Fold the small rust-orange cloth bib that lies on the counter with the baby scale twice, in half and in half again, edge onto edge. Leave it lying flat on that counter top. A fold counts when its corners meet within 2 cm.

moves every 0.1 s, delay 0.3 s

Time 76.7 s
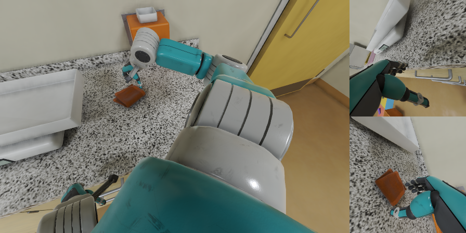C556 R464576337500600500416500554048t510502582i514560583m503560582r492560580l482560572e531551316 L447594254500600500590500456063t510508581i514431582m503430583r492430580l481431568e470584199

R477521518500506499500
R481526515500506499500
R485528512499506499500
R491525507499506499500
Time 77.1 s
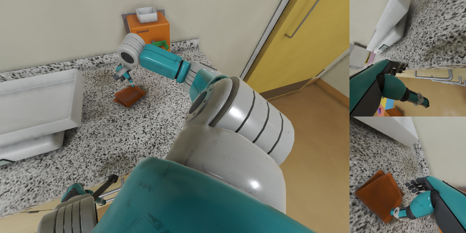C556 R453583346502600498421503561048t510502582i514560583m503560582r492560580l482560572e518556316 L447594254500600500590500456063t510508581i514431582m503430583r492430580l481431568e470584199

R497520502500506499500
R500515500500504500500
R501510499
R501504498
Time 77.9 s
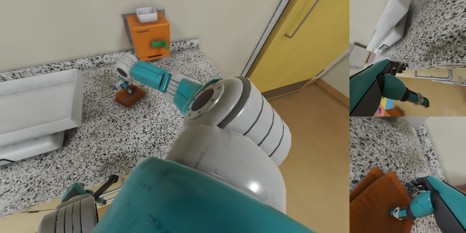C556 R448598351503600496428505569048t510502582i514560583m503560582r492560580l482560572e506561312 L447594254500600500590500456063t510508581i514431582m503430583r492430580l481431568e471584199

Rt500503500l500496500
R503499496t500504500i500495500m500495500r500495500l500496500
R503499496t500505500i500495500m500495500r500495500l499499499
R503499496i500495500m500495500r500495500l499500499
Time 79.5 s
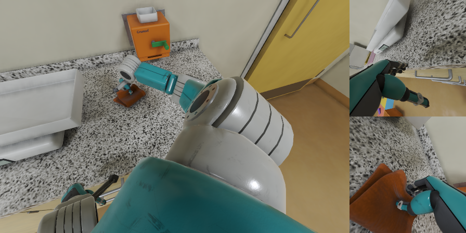C556 R451598348503600496428505569012t510517582i514539583m503540583r492540581l482559572e510562313 L447594254500600500590500456063t510508581i514431582m503430583r492430580l481431568e471584199

R501499498t500508499i499492497m500494499r500494499
R500494498500498500500t501505499i499494498m500493499r500494499
R499489497500496500500t501510498i499495498m500497498l500498501
R498486497500492500500t502516495i498492497m500496497
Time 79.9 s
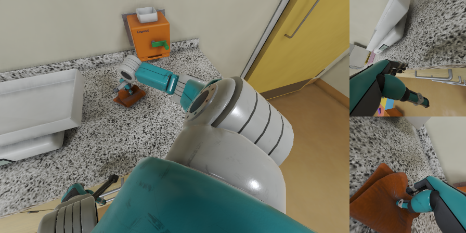C556 R451598348503600496428505569007t509518584i515534583m503536584r492533581l482559572e511562313 L447594254500600500590500456063t510508581i514431582m503430583r492430580l481431568e471584199

R496485497501489500500t502523492i498489495m500495496
R497490497501492500500t503525491i498489495m500493497
hold
R501498498500499500500l500501500
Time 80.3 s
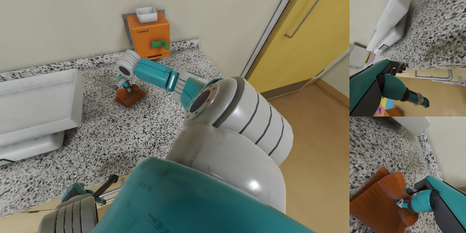C556 R450594347504600496422505563006t509518583i514533583m502535584r491529580l482558572e511560313 L447594254500600500590500456063t510508581i514431582m503430583r492430580l481431568e471584199

Rt502523491
Ri497487494m502493496
R500499498500499500500
R497500497500494500500
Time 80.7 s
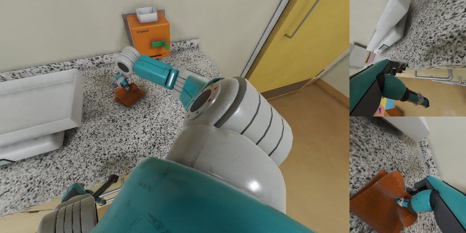C556 R449592347504600497419505559004t510520583i516534583m501534584r491529580l482558572e511559314 L447594254500600500590500456063t510508581i514431582m503430583r492430580l481431568e471584199

R494499496500489500500
R494499496500488500500
R495499496500489500500
R497499497500493500500
Rt501523491
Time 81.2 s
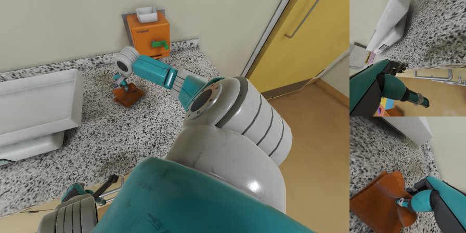C556 R448592347504600497415505552004t510520583i514534583m501534584r491529580l482559572e509559314 L447594254500600500590500456063t510508581i514431582m503430583r492430580l481431568e471584199

hold
hold
hold
hold
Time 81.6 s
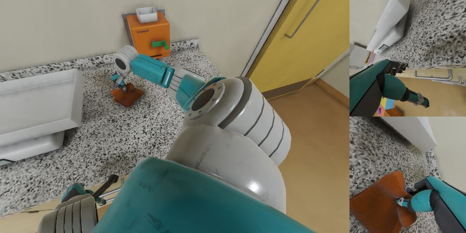C556 R446592346505600498410505542004t511520583i514534583m501534584r492529580l482559572e508558314 L447594254500600500590500456063t510508581i514431582m503430583r492430580l481431568e471584199

hold
hold
R504499499500504500500
R506499499500509500500
R505499498
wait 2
R501499499
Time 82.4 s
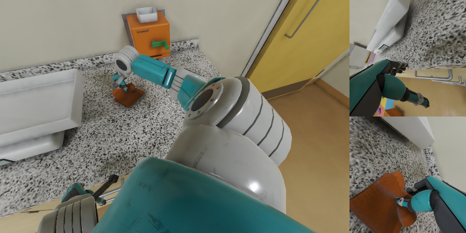C556 R448592346505600497413505549004t510520583i514534583m501534584r492529580l482559572e509559314 L447594254500600500590500456063t510508581i514431582m503430583r492430580l481431568e471584199

Ri498487494
R500499499t501514495i500496498m501501499r498506502l500501500
R499499500t500496499i500513501m501515500r497520503l500502499
R498499500t499483499i499521500m501521499r500529500
R497498500t499480499i499524499m501522499r501524499l501502499
R497498500i499516498r502514498
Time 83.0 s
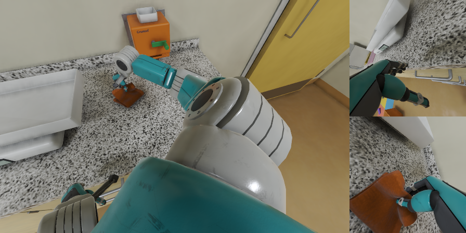C556 R448592346505600497413505549005t511520583i515536584m501536584r491532581l481559572e509559314 L447594254500600500590500456063t510508581i514431582m503430583r492430580l481431568e471584199

R497498500t500494500i499507499r501506498
R496498501t500499500
R496498501
R496497501
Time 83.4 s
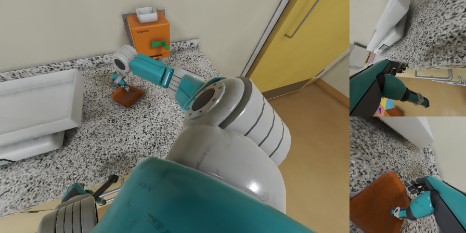C556 R446592347505600497413505549047t510502582i514560583m502559583r491558581l482559572e507558314 L447594254500600500590500456063t510508581i514431582m503430583r492430580l481431568e471584199

R495495501
R495492502
R496488501
R499484499
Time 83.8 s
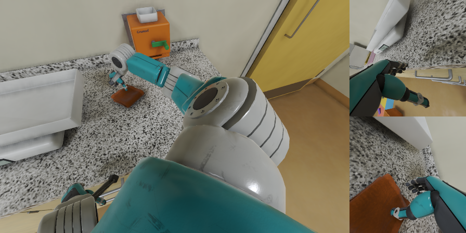C556 R444591348505600497413505549048t510502582i514560583m502560583r491560580l482560572e505558314 L447594254500600500590500456063t510508581i514431582m503430583r492430580l481431568e471584199

R503481497
R510479493501501501500
R517479489501501502500
R527482483501500502500
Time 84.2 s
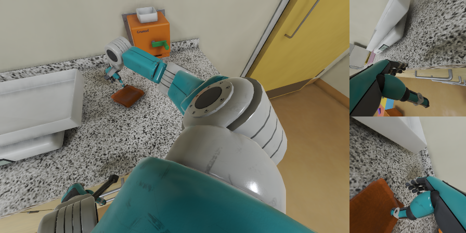C556 R443586349505600497413505549048t510502582i514560583m502560583r491560580l482560572e502556314 L447594254500600500590500456063t510508581i514431582m503430583r492430580l481431568e471584199

R534486479501500501500
R537489477501500501500
R536490477501500502500
R529492480
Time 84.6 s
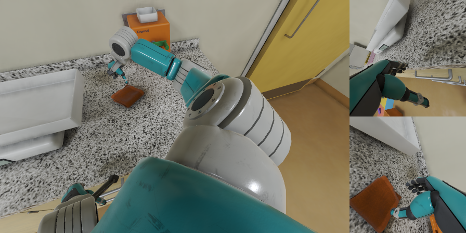C556 R451578344502600499413503550048t510502582i514560583m502560583r491560580l482560572e512555317 L447594254500600500590500456063t510508581i514431582m503430583r492430580l481431568e471584199

R521495484501500501500e526485499
R512498490e514490499
hold
hold
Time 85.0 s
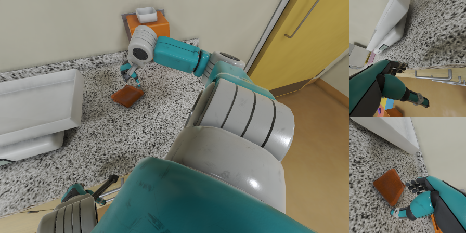C556 R464575336500600500414500550048t510502582i514560583m502560583r491560580l482560572e530550317 L447594254500600500590500456063t510508581i514431582m503430583r492430580l481431568e470584199

hold
hold
hold
hold
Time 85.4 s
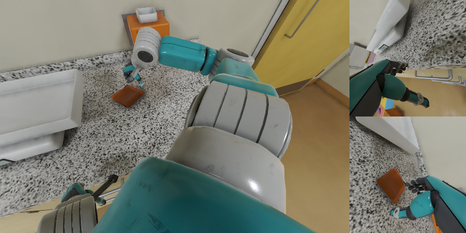C556 R466575335500600500414500550048t510502582i514560583m502560583r491560580l482560572e534547317 L447594254500600500590500456063t510508581i514431582m503430583r492430580l481431568e470584199

hold
hold
hold
hold
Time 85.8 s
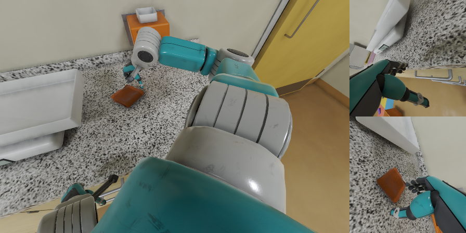C556 R466575335500600500414500550048t510502582i514560583m502560583r491560580l482560572e534547317 L447594254500600500590500456063t510508581i514431582m503430583r492430580l481431568e470584199

hold
hold
hold
hold
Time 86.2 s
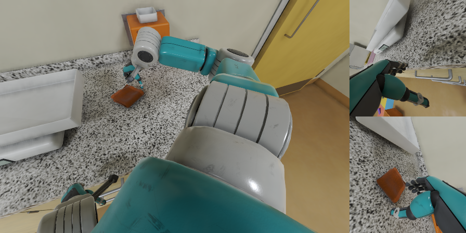C556 R466575335500600500414500550048t510502582i514560583m502560583r491560580l482560572e534547317 L447594254500600500590500456063t510508581i514431582m503430583r492430580l481431568e470584199

done
